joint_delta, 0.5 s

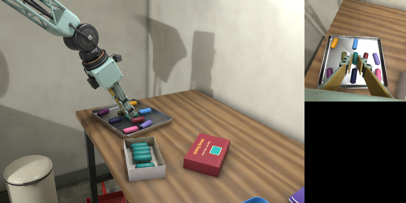R joints -12 54 75 -8 22 14, 1119 219 39, 48 5 -87, 10 -100 0, 21. Torso joints 25. Base. Camera 747 -680 484, 43 82 -38, 89 -46 1

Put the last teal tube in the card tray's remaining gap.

R525469467525615489497 B500500500
